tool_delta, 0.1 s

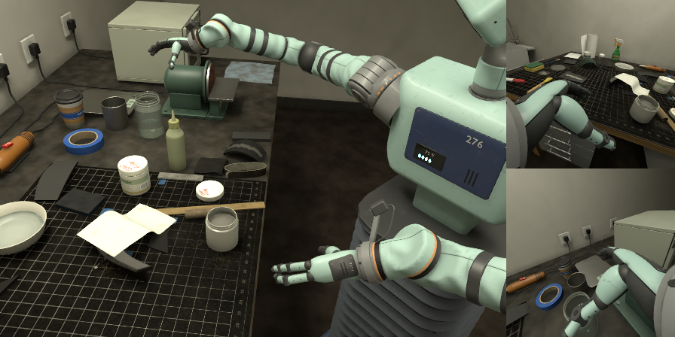R -261 460 1140, -67 59 -46, -57 0 82, 81, tips 12 -31 89, 18 110 89, 4 111 91. L 101 551 482, -41 62 67, 85 0 53, 81, tips 13 10 103, 18 -89 104, 4 -89 105. Camera 687, 2 59 81, 100 -3 0

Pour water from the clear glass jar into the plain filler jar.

R485500515t500507506i500493506m500492506 L500500500500500500499t500501500i500500500m500500500
